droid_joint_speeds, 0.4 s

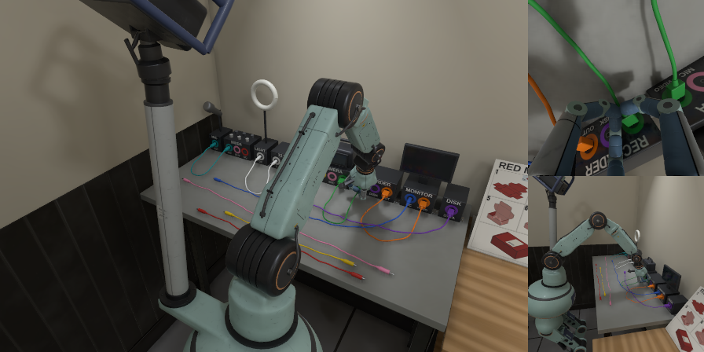R joints 5 37 94 23 24 -52, 603 -20 34, 34 12 -93, 82 45 35, 0, tips 0 1 131, 10 8 132, -9 4 131. Torso joints 269. Base. Camera -437 -279 786, 70 46 -54, 52 -85 -4

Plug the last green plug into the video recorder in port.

[0.00, 0.00, 0.00, 0.00, 0.00, 0.00, 1.00, 0.000, -0.025, 0.021, 0.031, 0.018, 0.029, -0.031, 0.018, 0.031, 0.000, 0.000, 0.000, 0.000]
